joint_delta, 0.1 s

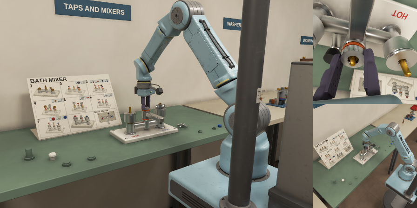R joints -13 32 -10 101 -8 56 -42, 568 57 140, 0 0 -100, -47 88 0, 34. Torso joints 532. Base. Camera -381 664 397, 80 -57 -21, -58 -82 1

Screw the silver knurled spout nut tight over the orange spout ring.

R447519423478550520744467 B500500500
